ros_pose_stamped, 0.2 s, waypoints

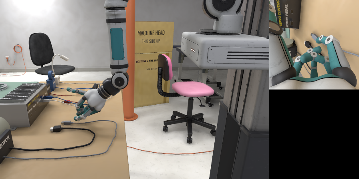R 603 -56 50, 76 4 -64, -55 56 -62, 96, tips 0 -125 123, 21 -7 147, -13 -17 93, -13 18 147, 12 4 124. Camera 310 774 452, 5 -95 -32, -100 -5 1
pose: {position: {x: 0.6031, y: -0.0556, z: 0.0505}, orientation: {x: -0.434, y: 0.796, z: -0.183, w: 0.380}}
gripper: {position: 0.0959}
thumb: {thumb_x: 0.0000, thumb_y: -0.1249, thumb_z: 0.1226}
index: {index_x: 0.0214, index_y: -0.0073, index_z: 0.1466}
middle: {middle_x: -0.0127, middle_y: -0.0167, middle_z: 0.0933}
ring: {ring_x: -0.0129, ring_y: 0.0177, ring_z: 0.1467}
little: {little_x: 0.0122, little_y: 0.0040, little_z: 0.1237}

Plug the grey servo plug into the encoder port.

pose: {position: {x: 0.6129, y: -0.0556, z: 0.0446}, orientation: {x: -0.434, y: 0.796, z: -0.183, w: 0.380}}
gripper: {position: 0.0965}
thumb: {thumb_x: 0.0000, thumb_y: -0.1258, thumb_z: 0.1227}
index: {index_x: 0.0221, index_y: -0.0076, index_z: 0.1471}
middle: {middle_x: -0.0127, middle_y: -0.0166, middle_z: 0.0935}
ring: {ring_x: -0.0133, ring_y: 0.0180, ring_z: 0.1467}
little: {little_x: 0.0130, little_y: 0.0039, little_z: 0.1229}
